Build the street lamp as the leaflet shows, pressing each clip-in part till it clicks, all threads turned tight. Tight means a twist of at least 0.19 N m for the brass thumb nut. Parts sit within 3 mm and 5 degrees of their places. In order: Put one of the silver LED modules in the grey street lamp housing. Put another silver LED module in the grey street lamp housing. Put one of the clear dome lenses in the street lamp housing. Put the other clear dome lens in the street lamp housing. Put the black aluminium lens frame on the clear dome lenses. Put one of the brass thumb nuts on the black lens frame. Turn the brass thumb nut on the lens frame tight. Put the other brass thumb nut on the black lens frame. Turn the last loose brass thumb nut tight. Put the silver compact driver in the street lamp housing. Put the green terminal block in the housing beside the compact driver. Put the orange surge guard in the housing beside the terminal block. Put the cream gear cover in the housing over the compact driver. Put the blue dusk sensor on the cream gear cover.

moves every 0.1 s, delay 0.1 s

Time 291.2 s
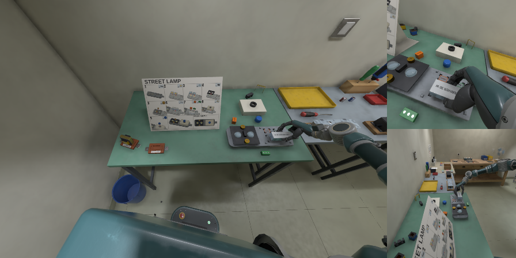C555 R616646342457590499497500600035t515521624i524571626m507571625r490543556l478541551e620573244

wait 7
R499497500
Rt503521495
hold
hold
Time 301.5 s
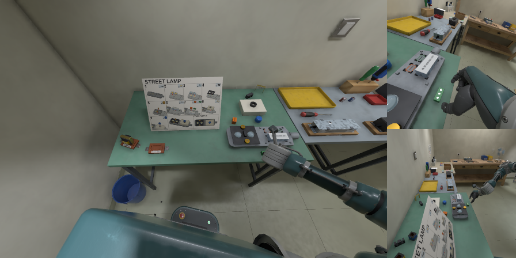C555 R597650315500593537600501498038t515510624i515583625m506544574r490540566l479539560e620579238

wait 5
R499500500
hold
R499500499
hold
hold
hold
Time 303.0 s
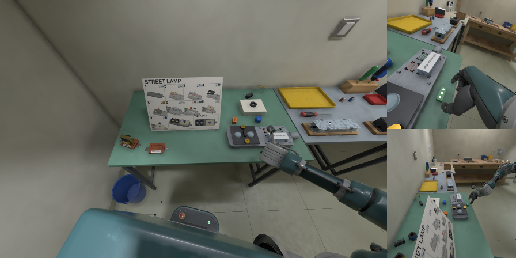C555 R596653318500593537600500499038t515510624i515583625m506544574r490540566l479539560e619581239

R499518508
R499513506
R499507503
hold
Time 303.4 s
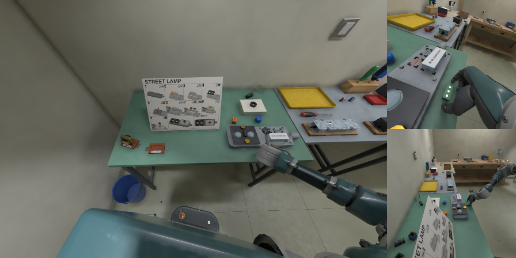C555 R596660322500593538600500501038t515510624i515583625m506544574r490540566l479539560e617585242

hold
Rt500503500i500497500
Rt500505500i500495500
Rt500505500
Rt500504500i500495500
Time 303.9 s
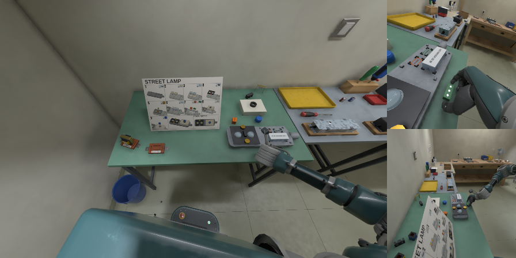C555 R596660322500593538600500501034t515513624i515580625m506544574r490540566l479539560e616586243

Rt500504500i500495500
Ri500495500
Rt500504500i500495500
Rt500504500i500495500
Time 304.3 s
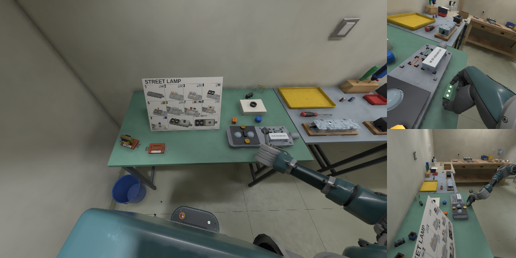C555 R596660322500593538600500501027t515518624i515574626m506544574r490540566l479539560e616586242

Rt500504500i500494500
Ri500495499r500500499l500500499
Rt500511498i501489497m500500497r500500497l500500497
Rt501518496i502482495l501500497
Rt501519496m500500497r500500497
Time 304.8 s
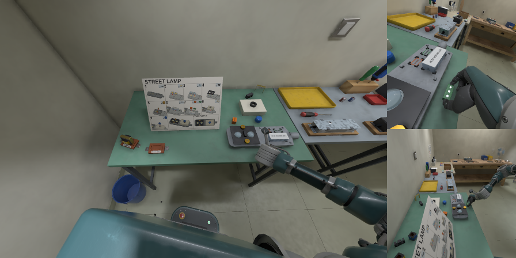C555 R596660322500593538600500501024t515519624i515571625m506544573r490540565l478539558e616585242

Rt502520496i503482496m500500497r500500497l501501497
Rm500500497r500500497
Rm500500497r500500497
Rt501519496i501481495m500500497r500500497l500500498
hold
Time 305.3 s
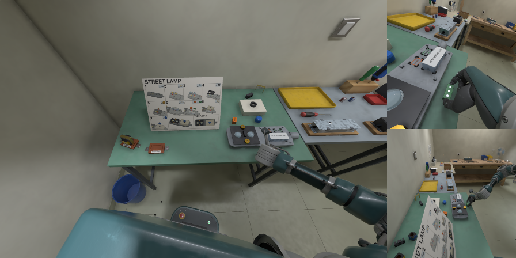C555 R596660322500593538600500501023t515520624i516571625m506544569r490540561l479540555e616585242

R499494500i502481495m500500497r500501497l500500498
R500485501
R504474505m500500497l500501498
R509466511
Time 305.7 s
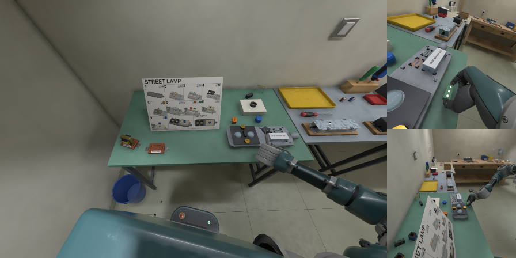C555 R596658322500593538600500501023t515520624i515571625m506544565r490541558l479540553e617585242

R516463520500499500500t502519496m500501498r499501499
R522466528
R527472534499499500500
R529478537500498500500r500502499l500501499
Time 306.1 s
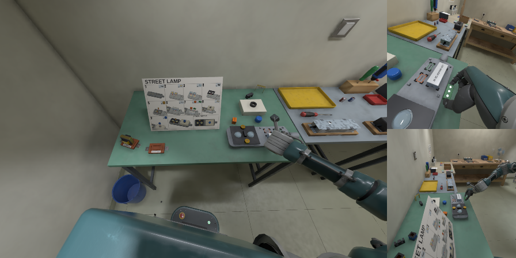C555 R602645329500593538600500501023t515520624i516571625m506544563r490542557l478541551e619580243

R531485538e497495517
R531492538500499499500e495497520
R529501535500499499500
R524508529
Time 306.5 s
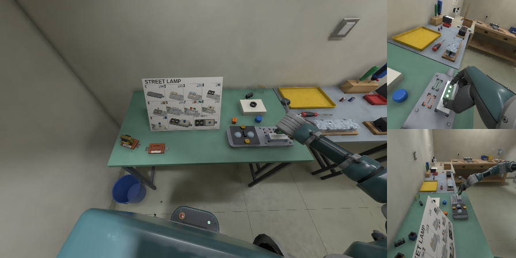C555 R613639343499593537600500503023t515520624i516571625m506545563r490543556l478542551e617578249

R516513520
R508514511
R503511504
R500505500500500500500
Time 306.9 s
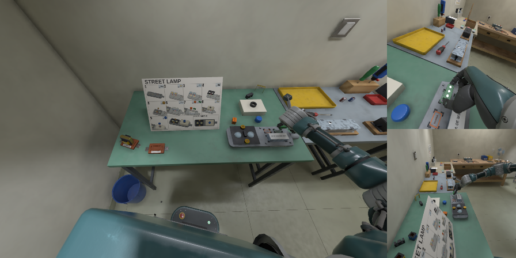C555 R622643354499593537600500504023t515520624i516571625m506545563r490543556l478542550e614580255

hold
hold
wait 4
R498501499
R498503500
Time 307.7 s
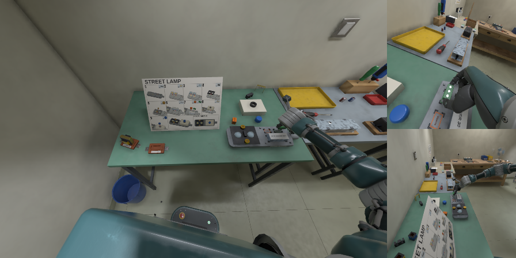C555 R622645355499593537600500504023t515520624i516571625m506545563r490543556l478542550e614581256

R498505500500500499500
R498505501
R498505500t503519496
R498505500
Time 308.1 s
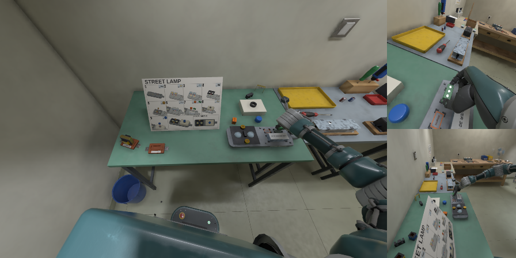C555 R622647355499593537600499504023t515520624i516571625m506545563r490543556l478542550e613582256

R499505499500501499500
R499505499
R499505499
R499505500
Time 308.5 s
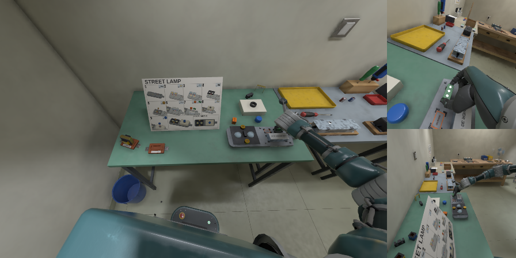C555 R622650355500593537600498504023t516520624i516571625m506545563r490543556l478542550e612583257

R499504500
R499503499
R498503499
R498503499
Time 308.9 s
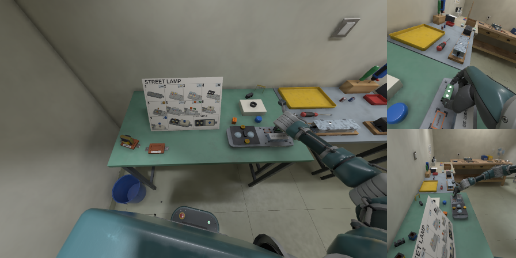C555 R622651355500593537600498503023t516520624i516571625m506545563r490543556l478542550e612584257

R498503499
R499503499
R499504500
R499499500
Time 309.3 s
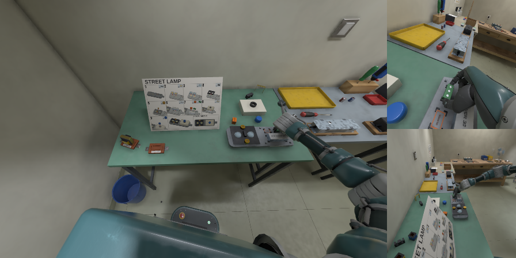C555 R622653355500593537600498503023t516520624i516571625m506545563r490543556l478542550e612585258

hold
R499499500
hold
hold
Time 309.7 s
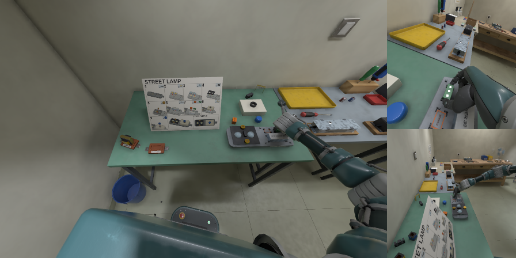C555 R622653355500593537600498504023t516520624i516571625m506545563r490543556l478542550e611585257

hold
Rt501520495i502480495
R498501500t503532490i504469489m500500501r500500501l501499501
R498504500t504541484i506461483
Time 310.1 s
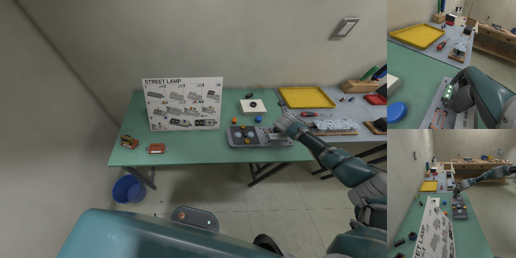C555 R622653355500593537600498504023t516520624i515571625m506545563r490543556l478542550e612585257

R499506499i506460483
R499508499499500500500t504541484i507459482r500500499l500501500
R499511499m500500499
R500513499
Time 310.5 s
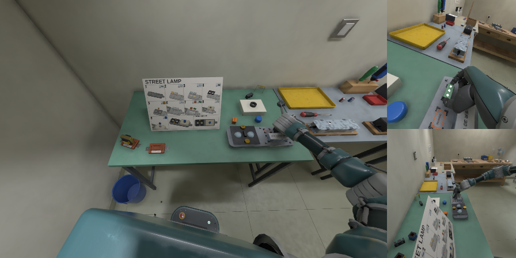C555 R622653356500593537600498504022t516522624i515572625m506545564r490543556l478542551e612585259

R500516499
R500518499
R500519499
R500521499
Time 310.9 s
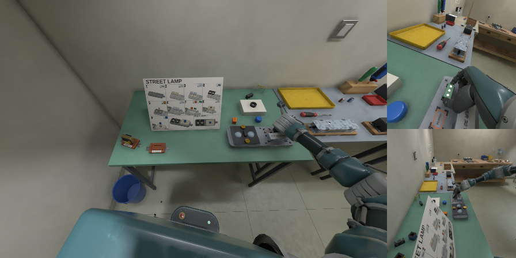C555 R623654357500593538600498504022t516522624i515572625m506545563r490543556l478542551e612586260

hold
hold
R500504501498500500500
R499505500t502532490i505468489
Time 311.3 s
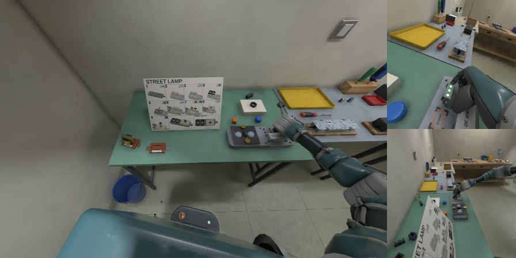C555 R624654357500592538600498504022t517521624i515571625m506545563r490543556l478542551e612586260

R499505500t500511498i501488498
R498502500t499500500i499501500
R498500502t495500500i491502500
R499501499499500499500t498499500i498502500
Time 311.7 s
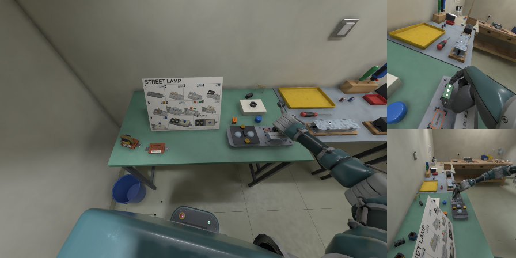C555 R622654356500593537600499504025t518519624i518573626m506545563r490543556l478542551e611586258

Rt500499500i499502500
Rt500495499i498505499m500500502r500499502l500499501
Rt499494499i498507499m500499506l500500503
Rt498496500i498504500r500498506l500499504
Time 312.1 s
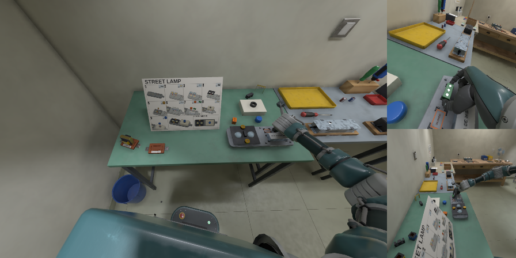C555 R622654355501593536600498504030t517516624i516576625m506544564r490542557l478542551e611586258

Rm500500506r500499504l501498506
R495495500t499501500m500500506r500497505
R489488501500499500500t500501500m500500505r500498505l500499502
R483483504500495500500t500501500l500500502
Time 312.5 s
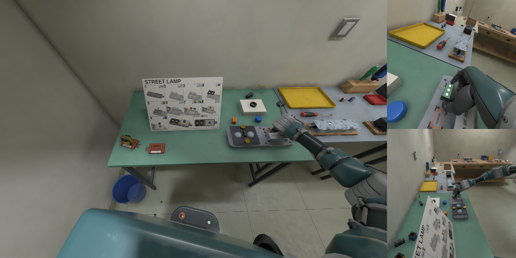C555 R621653355501593536600498504033t515513624i515579626m506544572r490540563l479540558e611586258

R479484506501488500500r500500502
R475488508501482501500m500500501r500501501
R475491508501479501500l501499501
R474493509501479500500e504493497
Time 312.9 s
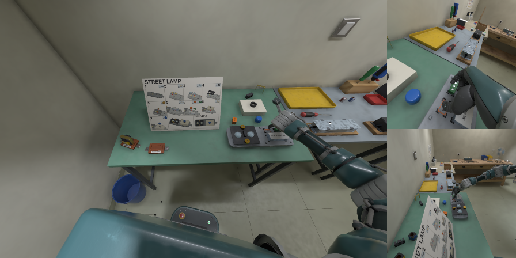C555 R613648358493593536598499521033t515514624i515579626m506544574r490539566l478540559e612584257

R474495509501479500500
R473496510501479501500
R474496510501479501500
R474496510501480501500
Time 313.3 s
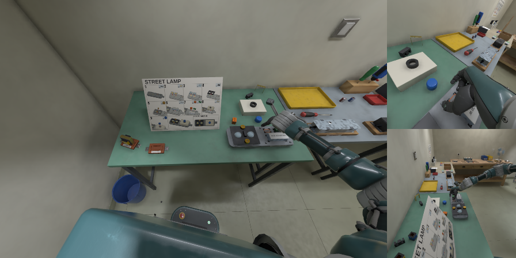C555 R602646362482592534587499548033t515514624i515579626m506544574r490540566l479539560e614582256

R474497510501480501500
R473498510501480501500
R474498510501480501500
R473499510500479501500
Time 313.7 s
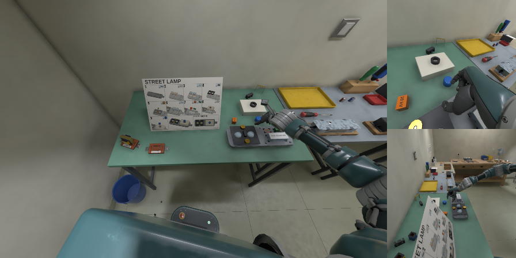C555 R592645366472592529571499571033t515514624i515579626m506544574r490540566l479539560e613581257

R473499510500479501500e497494512
R473500510501480501500e496493514
R474500511501480501500
R474502510500480501500
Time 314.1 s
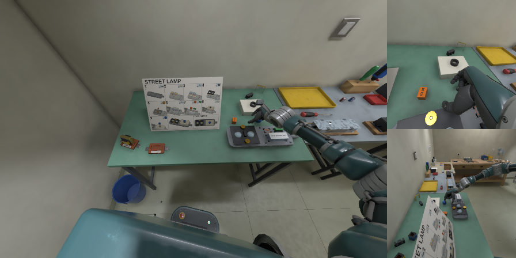C555 R581645370464591520548500588033t515514624i515579626m506544574r490540566l479539560e612579261

R474503510500479501500
R475505509500483500500
R479506507501489500500
R485506503500495500500
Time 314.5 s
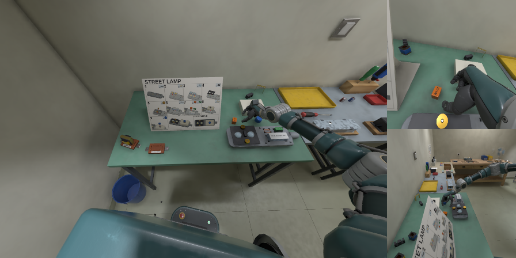C555 R572647374459591510524500597033t515514624i515579626m506544574r490540566l479539560e608578268

R493503500500498500500
hold
hold
hold
hold
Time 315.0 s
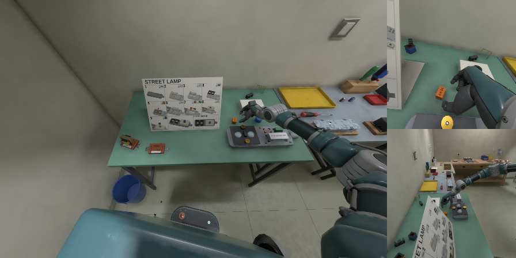C555 R569649374459591509521500598033t515514624i515579626m506544574r490540566l479539560e607579270

R498499499
hold
R497499499
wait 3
R494505501
R489512503
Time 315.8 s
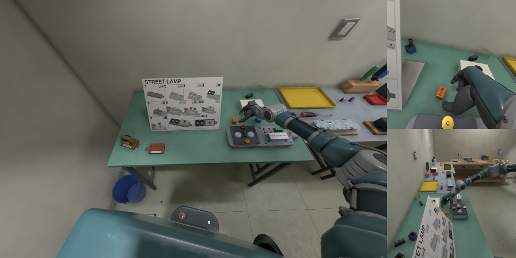C555 R569649374459591509521500598033t515514624i515579626m506544574r490540566l479539560e607579270

R486518504500499500500
R487519503
R490516502
R492512500
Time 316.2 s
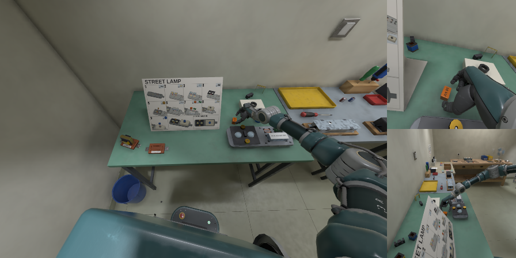C555 R565655376458591508520500598033t515514624i515579626m506544574r490540566l479539560e603583273

R496506500501500500500
hold
hold
Rt500503500i500497500
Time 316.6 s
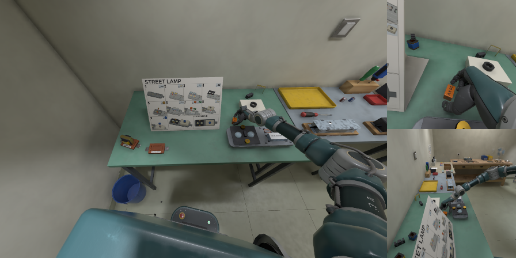C555 R563658376458590509520500598033t515514624i515579626m506544574r490540566l479539560e601585274

Rt500505500i500495500
Ri500495500
Rt500504500i500494500
Rt500504500i500494500
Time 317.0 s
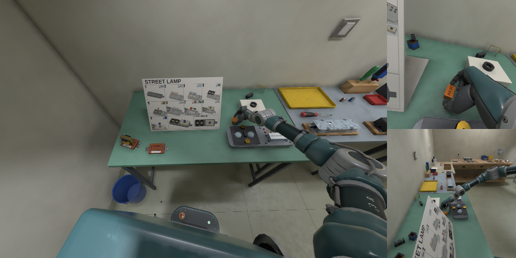C555 R563658376458590509520500598026t515518624i515575626m506544574r490540566l479539560e601585274

Ri500494500
Rt500503500i500494500
Rt499503500i500494500
Rt499504500i500496500
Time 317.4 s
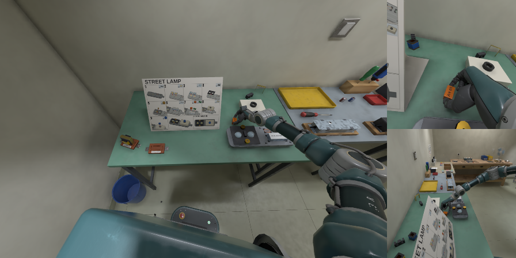C555 R563658376458590509520500598020t515521624i515569626m506544574r490540566l479539560e601585274

Rt500504499i501495498
Rt501511498i502488497m500500497r500501498l500500498
Rt502518496i503482494r500500497l500500497
Rt502519495i502482494m500500497l501500497
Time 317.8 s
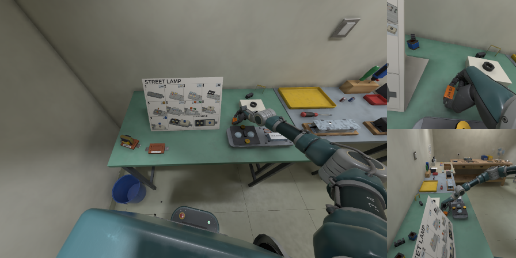C555 R563658376458590509520500598018t515522624i516566625m506544573r490540565l479539559e601585274

Rt502520495i502482494m500500497r500500497l501501497
Rm500500497r500500497
Rm500500497l500500498
Rm500500497r500500497l500500498
hold
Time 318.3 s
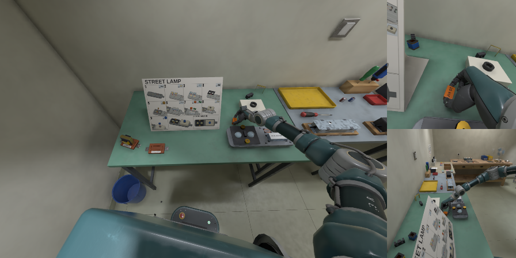C555 R563658376458590509520500598017t515523624i515566625m506544568r491540561l479539555e601585274

R500494498m500500497r500500497l500501498
R503485496500501500500
R508478494500505500500m500500497r499501498l500501498
R512478491500512499500
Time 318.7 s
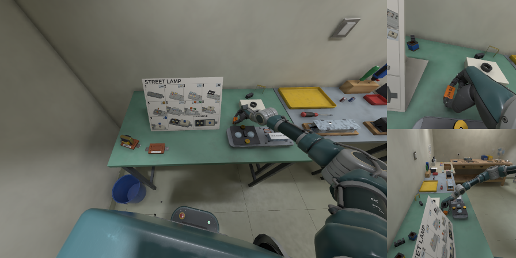C555 R564655376458590509521500598017t515523624i515566625m506544565r491540558l479540552e602584273

R515481489500518499500
R517484488500521500500m500501499r500502499l500501499e511498484
R519487488500521500500
R520488488500521500500
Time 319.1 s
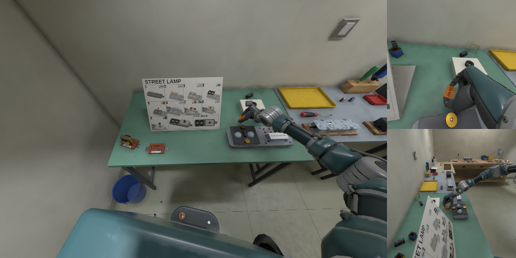C555 R571648372462591519544500590018t515523624i515566625m506544563r490542556l478541551e608583267

R519490487500521500500
R520491487500521500500
R520492487500520500500
R520493488500520500500
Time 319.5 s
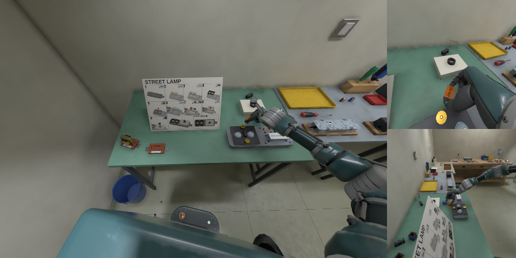C555 R580644368470591529568499573018t515523624i515566625m506545563r490542556l478542551e610583261

R520494488500520500500
R520495487500520499500e502499497
R521494487500520499500e502498498
R521495487499521499500e501499499
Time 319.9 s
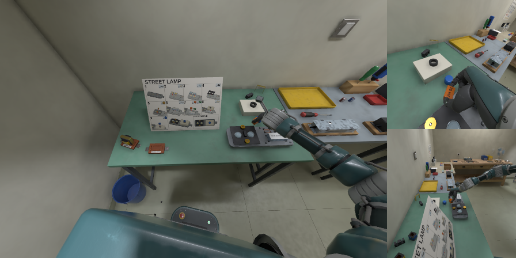C555 R589642364479591536586499552018t515523624i515566625m506545563r490542556l478542551e612584258

R521496488499521500500e500501500
R520498488500520500500
R520499488500520500500
R521500487500521500500
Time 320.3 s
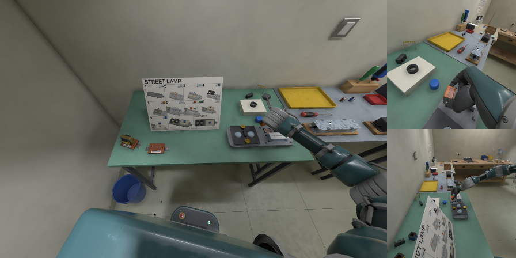C555 R598640359490591541597499526018t515523624i515566625m506545563r490542556l478542551e612583258

R518502489500517500500
R515506491499511499500
R510506494499505499500
hold
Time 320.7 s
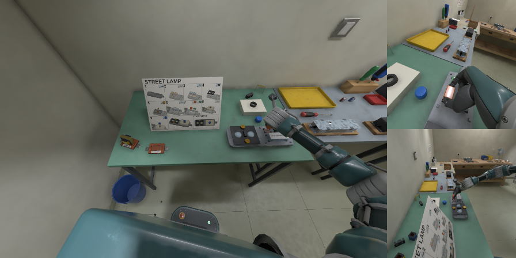C555 R606642356499591541600499505018t515523624i515566625m506545563r490542556l478542551e611585258

hold
R499499499
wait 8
R499500500
R499502500
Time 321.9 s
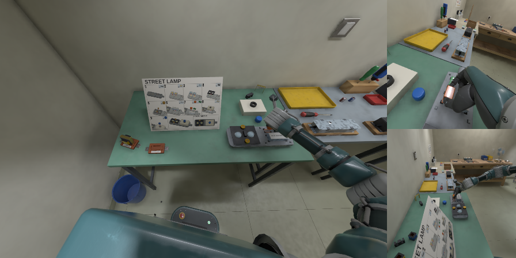C555 R607643355499591541600499505018t515523624i515566625m506545563r490542556l478542551e611585258

R499505500500501500500
R498506500
R498505500
R498505499
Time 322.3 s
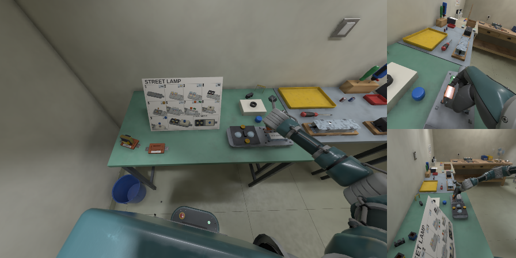C555 R607645356500591541600499504018t515523624i515566625m506545563r490542556l478542551e611586258

R499505499
R499506499
R498506500
R498506499
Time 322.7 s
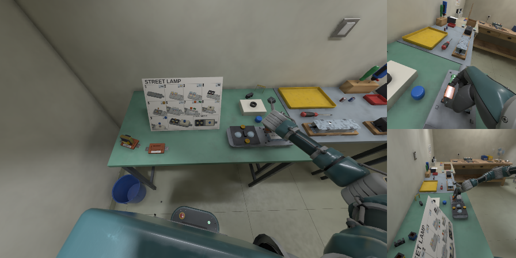C555 R607647356500591541600499504018t515523624i515566625m506545563r490542556l478542551e610587258

R499504499
R500503499
R499503499e499498503
R498503499
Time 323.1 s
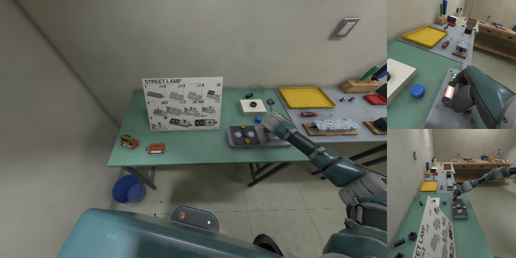C555 R607649356500591541600499504018t515523624i515566625m506545563r490542556l478542551e609588259

R499502500
R499503499
R499503499
R498504499
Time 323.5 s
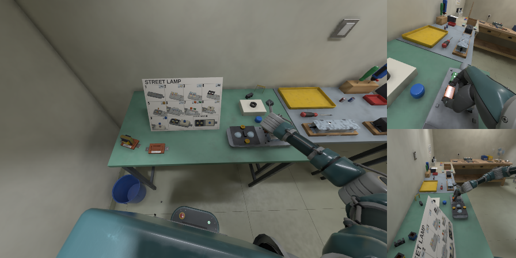C555 R607651356500591541600499504018t516523624i515566625m506545563r490542556l478542551e609588259

R499499500
hold
hold
hold
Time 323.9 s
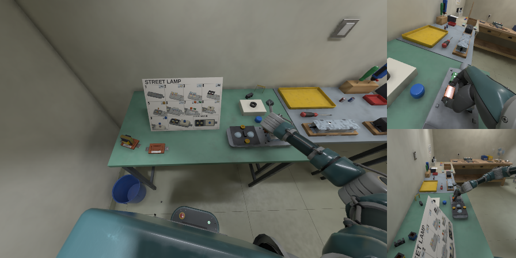C555 R607651356500591541600499504018t515523624i515566625m506545563r490542556l478542551e609588259

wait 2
R498501499t503528491i505474491l500500501
R498504499t505540483i508463482
R498506499t505541482i507462481
R499508500t504540483i505461481r500501500
